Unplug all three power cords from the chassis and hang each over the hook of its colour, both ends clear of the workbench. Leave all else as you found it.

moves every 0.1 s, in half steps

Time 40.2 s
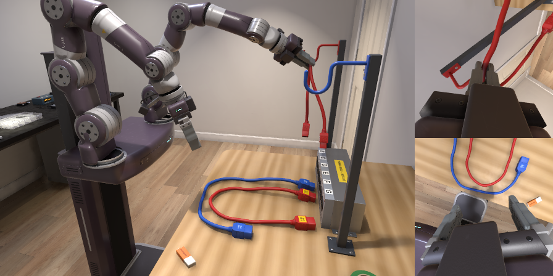C522 R487577442534594507521500402094e410485449 L592536508585552508454566560011e479491526

L497506501
hold
hold
hold
hold
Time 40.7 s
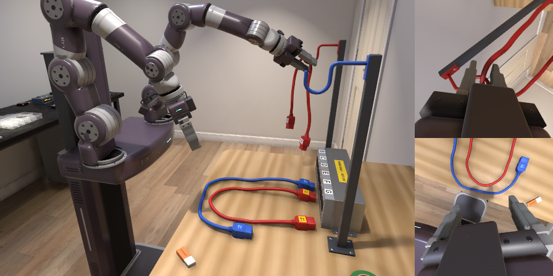C522 R487577442534594507521500402094e410485449 L592537508585552508454565561030e479491526

hold
R504506508499502502460 L484490499
R511514519499502504460e530494491 L468480498
R521528536500504507460e556494489 L446464495
R531542550501508513475e578498492 L425454493500498500506
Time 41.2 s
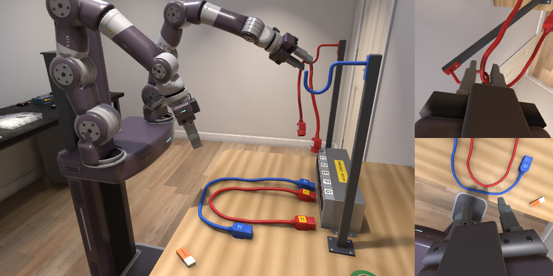C522 R490580446531595506519500402052e417484447 L586533507585552508455565561030e474488527

R541554564500510514500e604506503 L412450491e457488510
R549560574500510517500 L415450491e427486523
R551566578499510519500 L434462494e443488520
R553566579499512519500 L456474497e464492514
R553566579499512516500 L479488498e484496506
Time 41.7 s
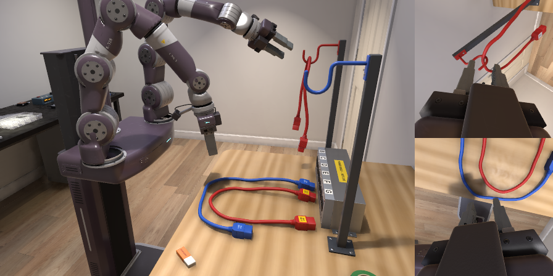C522 R502596464514599502509501400036e447489453 L568522505585551509454565560036e458484532

R552564576499512516500
R545558569500510514500
R537550559501508513500
R527534542502506508500
R515520527499504504500
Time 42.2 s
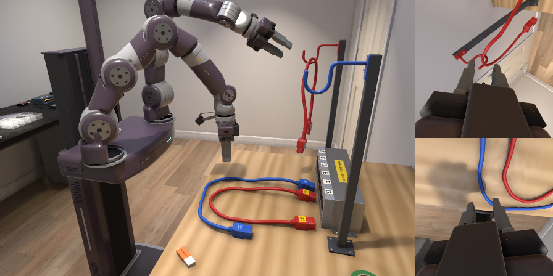C522 R513609479501600500502500400036e467503464 L568522505585552509454565560036e457484532

R507508512
R502502504
hold
hold
hold
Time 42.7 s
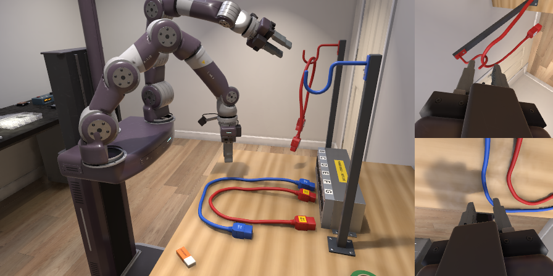C522 R515611482500600500500500400036e469504465 L568522505585552509454565560036e457484532

hold
R496498499 L496498499
hold
L497498498
L497498498
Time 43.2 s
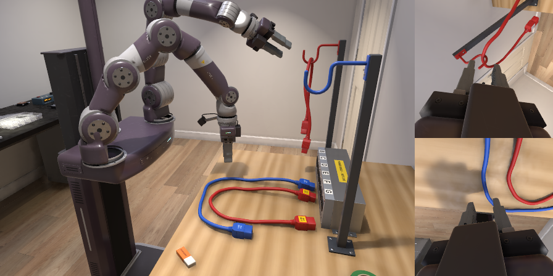C522 R514611482500600500500500400036e468504465 L568522505585552509454565560036e457484532

R498498499
hold
hold
R498508499
R501520498502498501500
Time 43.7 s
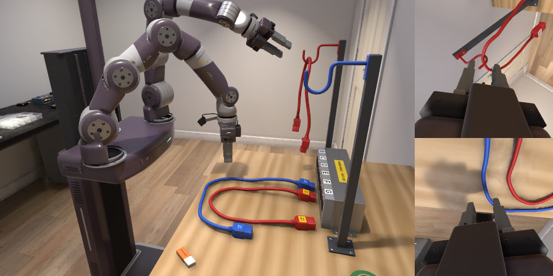C522 R515611481500600500500500400036e469504465 L568522505585552509454565560036e457484532

R505538496502494501500
R506554494500492500500
R505562496500494500500
R504562498501494498500
R501554498
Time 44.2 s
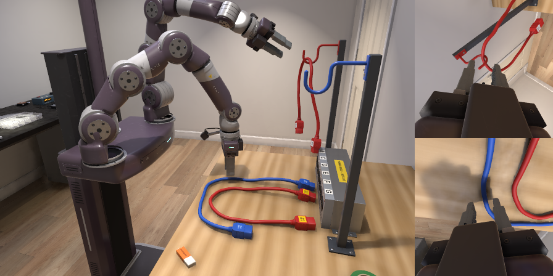C522 R516626481499600500506500400036e476513467 L568522505585552509454565560036e457484532

R499542497501498498500
R498530499
R498518499
hold
R498502499500500500464
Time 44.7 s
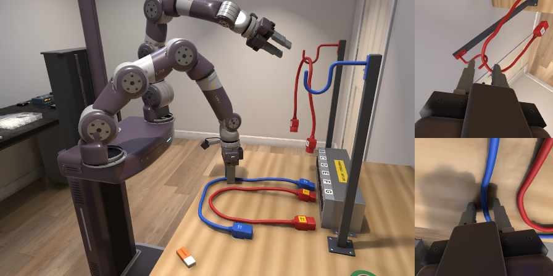C522 R516633480500600500507500400036e479518467 L568522505585552509454565560036e457484532

hold
hold
hold
hold
hold
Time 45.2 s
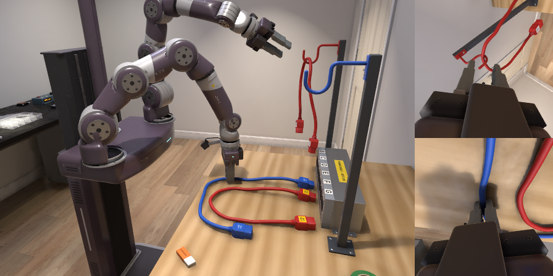C522 R516633480500600500507500400010e479518467 L568522505585552509454565560036e457484532

hold
R501492496499496497500
R502478489496492495500
R505452482494486491500
R506430473491478489500
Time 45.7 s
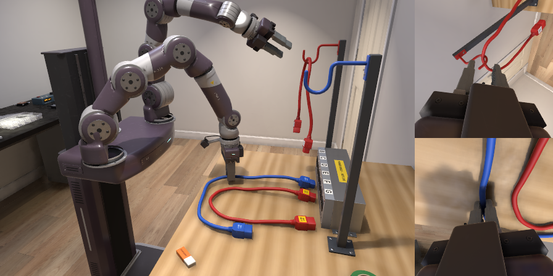C522 R517628478503600498512498401010e477514466 L568522505585552509454565560036e457484532

R510408463487472484500
R513396456483468482500
R515390452481466482500
R516388451480466484500
R516388448477466484500
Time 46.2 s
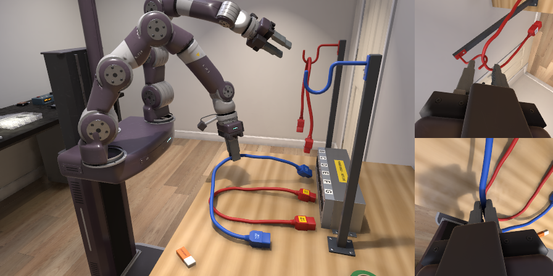C522 R521603468519597488538482409010e462498460 L568522505585552509454565560036e457484532

R516390443477466484500
R519390443477466484500
R519390440474468485500
R520392439473468487500
R521392437470470487500
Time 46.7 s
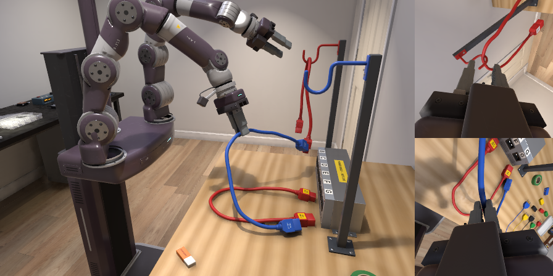C522 R526575453536590477559459431010e446488453 L568522505585552509454565560036e457484532

R522392435470470487500
R520394434470472487500
R520396431469472489500
R521396430469474489500
R522396428468474490500
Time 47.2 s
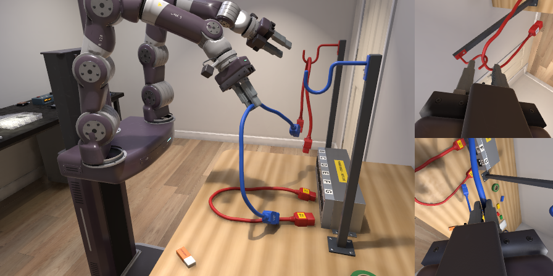C522 R532549435552579467569438462010e435485449 L568522505585552509454565560036e457484532

R522396428466476489500
R522398428465478491500
R523400431465478491500
R520410439468482493500
R516424448473486494500
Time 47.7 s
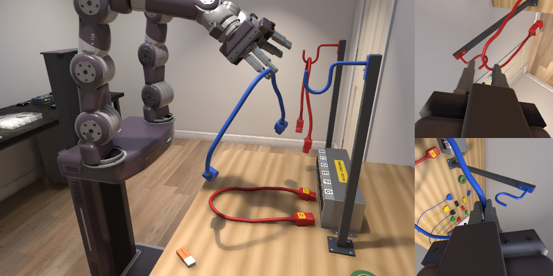C522 R538527419564565459569428493010e432484446 L568522505585552509454565560036e457484532

R511446462479490495500
R505462475486494495500
hold
R497490498498498499500
hold
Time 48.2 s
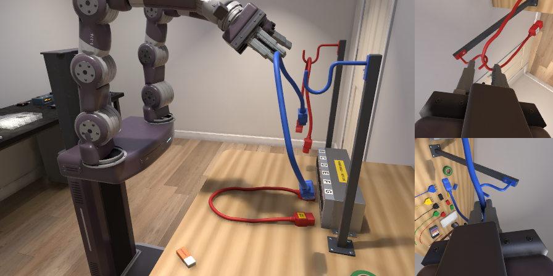C522 R540517412568558456567426507010e432484446 L568522505585552509454565560036e457484532

hold
hold
hold
hold
R508498498498500499500
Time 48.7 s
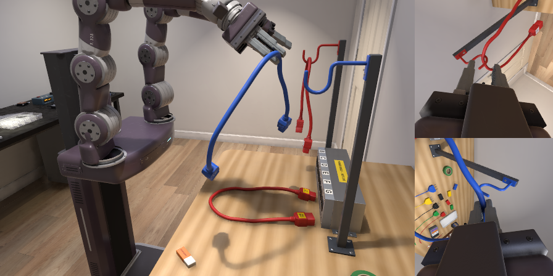C522 R540517412568558456567426507010e432484446 L568522505585552509454565560036e457484532

R522500496496500499500
R544504489492500502500
R561506485489500502500
R570514482488500504500
R569520484486500503500
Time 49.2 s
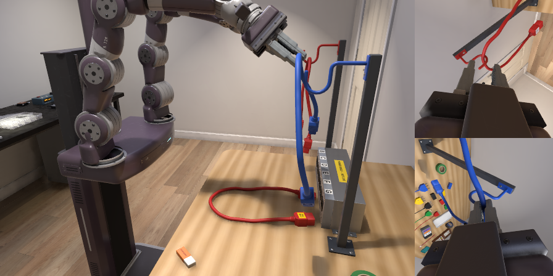C522 R552519409567557452569429511010e445487444 L568522505585552509454565560036e457484532

R552528487484500502500
R534536492484500502500
R517542497486500503500
R506546502489500502500
R501544503489498502500
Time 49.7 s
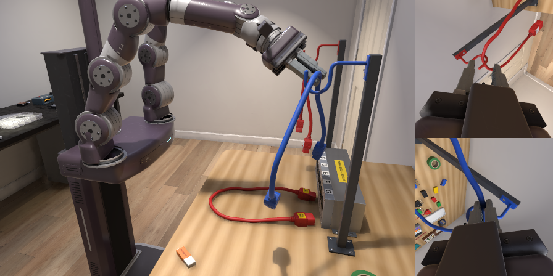C522 R561530407565553446571433519010e455491444 L568522505585552509454565560036e457484532

R499538502492498502500
R497526501494500501500
R497516501496500502520
R497506501
hold
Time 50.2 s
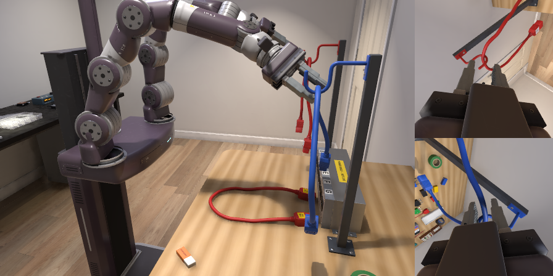C522 R561537407564552444572435523030e456492444 L568522505585552509454565560036e457484532

hold
hold
hold
hold
hold
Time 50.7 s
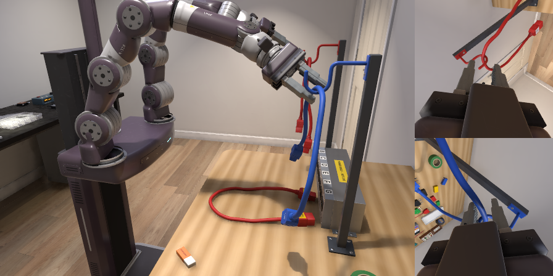C522 R561537407564552444572435523030e456492444 L568522505585552509454565560036e457484532

hold
R490492508 L492506494499500502500
R479484517 L483518486497498505500
R460474524 L470536477491496510500
R443464527500500500540 L459552468487494515500
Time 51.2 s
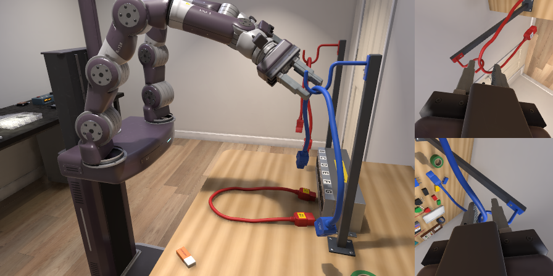C522 R558534410565551444572435523030e452490446 L565526502583555509451565558036e457484532

R423462518500502500540 L447568457484490520500
R410464502500502500540 L439580447480488525500
R402472477500500500524 L435586442481486528500
R400482455 L434588441481486528500
R400490440 L434590441481484528500
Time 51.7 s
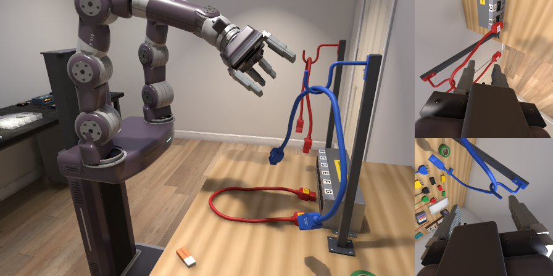C522 R535526408565550443571434524094e430484446 L549546489568573508432560541036e459485528

R401492436 L433590443483484529500
R411494442501502503500 L433588443483484529500
R424496451 L433586443483484529500
R444496465 L433588443484482530500
R464496478 L434588441485482529500
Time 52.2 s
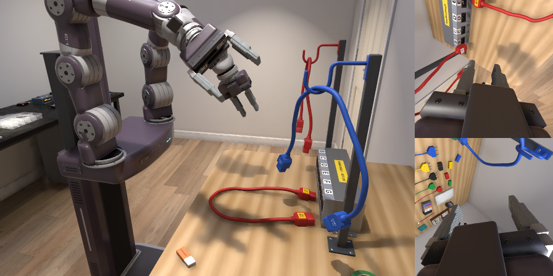C522 R515525394565551444572434523094e413483449 L532569474547588506413545521036e464488518

R483498489 L434588441487482530500
L433586443487480530500
L433586443487480530500
R499498502 L433586443489480531500
L433584443490480529500
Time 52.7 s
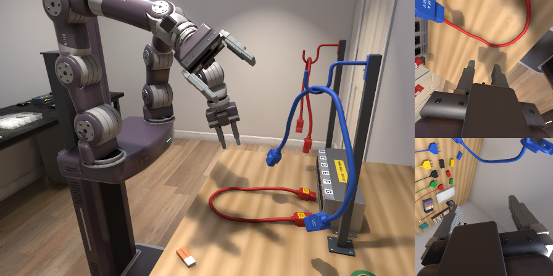C522 R513525392564551443572435523094e412483450 L514592460523597504403523501036e470496505

L434582444491480528500
L441572451492482526500
L450558459493486522500
L464542471494490516500
L478526483496494509500
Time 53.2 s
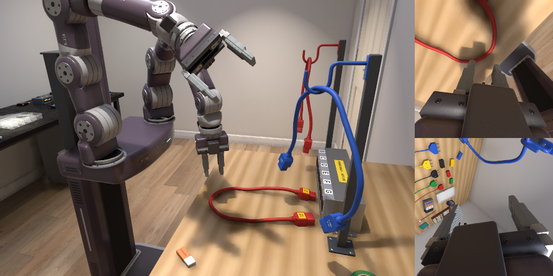C522 R513525392564551443572435523094e412483450 L501608448504600501401504486036e473505492

L488512492
L497502498498500503500
hold
hold
hold
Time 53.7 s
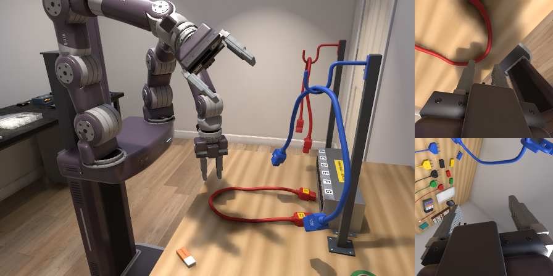C522 R513525392564551443572435523094e412483450 L499611447500600500401500485036e474506491

hold
R498498503 L499500504
R498498506
hold
hold
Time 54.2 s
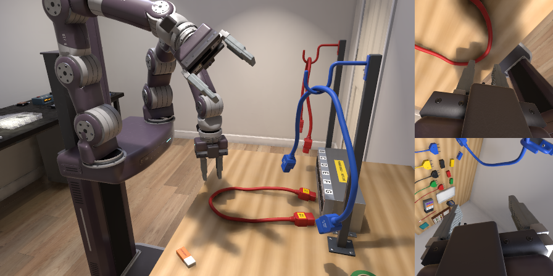C522 R513525393564551443572435523094e412483450 L499611447500600500401500485036e474506491

hold
hold
L501506496500494500500
L500516486500488500500
L501532474500478500500
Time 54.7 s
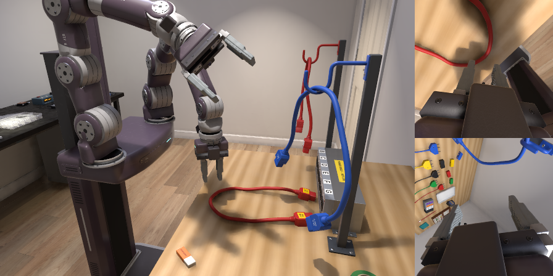C522 R513525393564551443572435523094e412483450 L500612446500600500402500481036e475508490

L501546462498472499500
L501560460498470499500
L501564462498470499500
L502560472498478499500
L500548483498486499500
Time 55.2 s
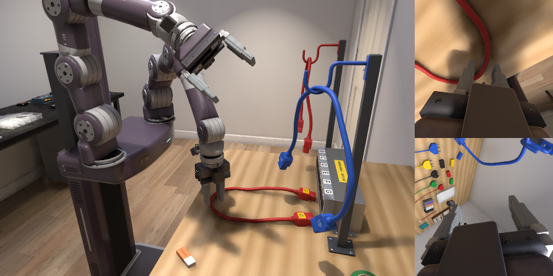C522 R513525393564551443572435523094e412483450 L500627436500600501410501457036e478520480

L498532492
L498518499
L499508502
hold
hold
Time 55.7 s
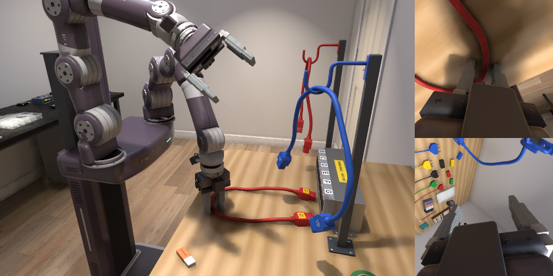C522 R513525393564551443572435523094e412483450 L500632435501600500411501455036e478524477

L501498503500500500464
hold
hold
hold
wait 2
L502486504499502497500
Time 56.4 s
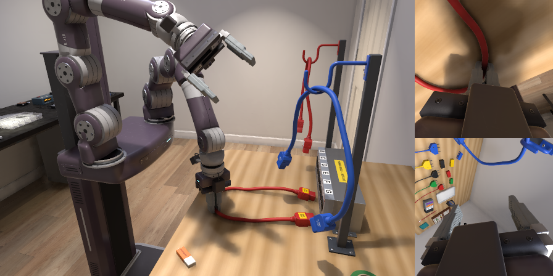C522 R513525393564551443572435523094e412483450 L500632435501600500411501455011e478524477

L507470504499506494500
L514444507499510487500
L522420510500516483500
L528400516502520479500
L534390521504522476500
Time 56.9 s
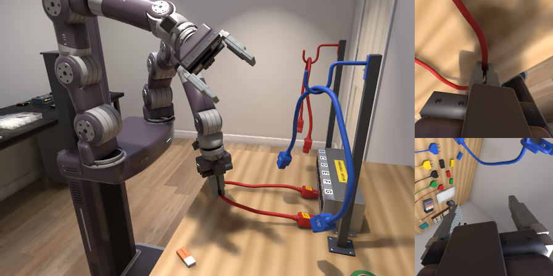C522 R513525393564551443572435523094e412483450 L505617437512599499407511465010e475513484

L538386526505522475500
L542386531506522473500
L545390537508524474500
L547394541508522474500
L550396548507522476500
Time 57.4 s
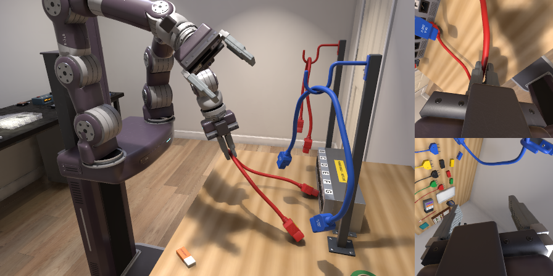C522 R513525393564551443572435523094e412483450 L516589444533594498407532485010e469499498

L552400555508520477500
L554404560510518478500
L556408564510518478500
L557414570510518478500
L559416573510516478500
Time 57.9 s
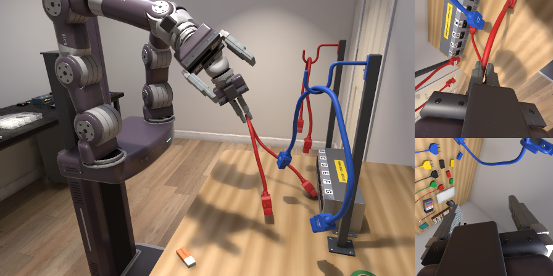C522 R513525393564551443572435523094e412483450 L530565459550587497414550505010e464490514

L558420578509514480500
L559424581509514480500
L558426582511514481500
L558428582512512482500
L560428583511512481500
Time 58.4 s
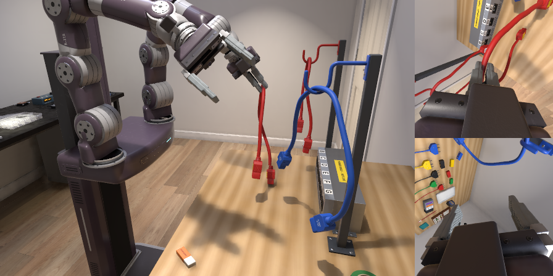C522 R513525393564551443572435523094e412483450 L546547479563578496424562520010e459485527

L560428583512510479500
L560426583513510480500
L558426582513510480500
L560426583513512480500
L559428581513510480500
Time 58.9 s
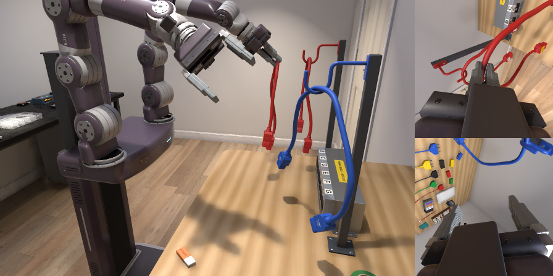C522 R513525393564551443572435523094e412483450 L561529500574567496438571535010e456484533

L553434575512508482500
L545442566510508485500
L533456548508506488500
L521468533506502492500
L509482516503500495500
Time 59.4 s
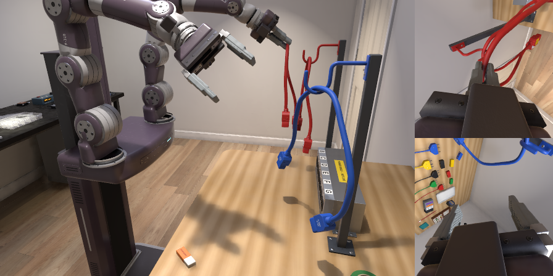C522 R513525393564551443572435523094e412483450 L572517514581559496449574544010e458484534

hold
hold
L499498502
L499498502
hold
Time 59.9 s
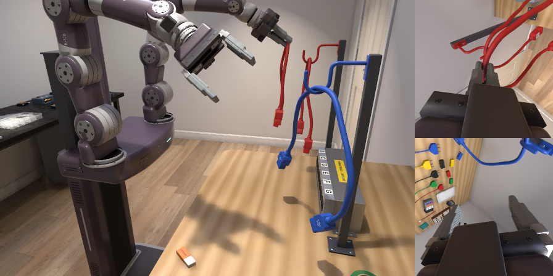C522 R513525393564551443572435523094e412483450 L573516515581558496449574544010e459484534

hold
L508498496501500498500
L523500491504500498500
L544504484507500497500
L562508479511500495500
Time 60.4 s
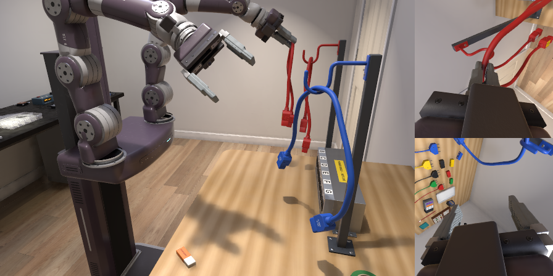C522 R513525393564551443572435523094e412483450 L578517513582558498450573546010e464485533

L566518477512500493500
L561526478512500493500
L542534485512500493500
L521540490511502495500
L503542495511502495500
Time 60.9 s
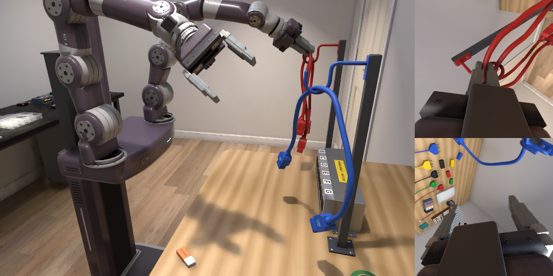C522 R513525393564551443572435523094e412483450 L591524508584555503452570553010e477489528

L497538498509500497500
L496530499507500497500
L497520501504500498520
L497512501
hold
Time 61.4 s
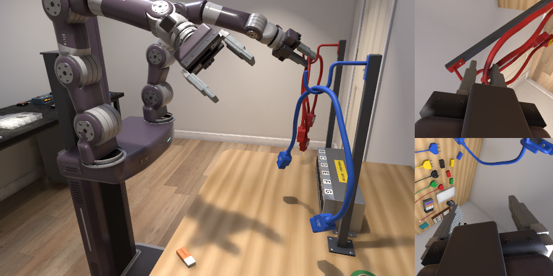C522 R513525393564551443572435523094e412483450 L591531508586551506455568558030e477490527

hold
hold
hold
L489498502
L472488503
